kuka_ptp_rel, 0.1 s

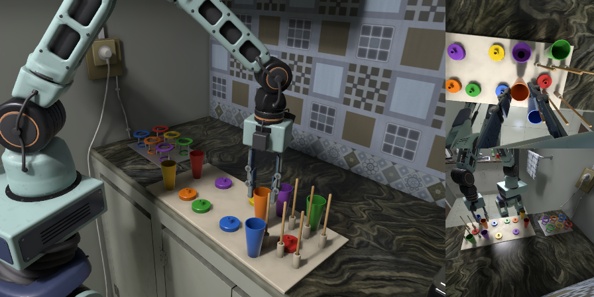R joints 58 30 4 103 -2 48 -54, 306 -402 122, 0 1 -100, 1 -100 -1, 43. Torso joints 390. Base. Camera -378 -642 560, 81 41 -42, 46 -89 2

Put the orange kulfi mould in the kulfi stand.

PTP_REL {A1 -1.60, A2 -2.34, A3 0.29, A4 1.34, A5 0.07, A6 1.01, A7 1.86}
GRIP(40.1)
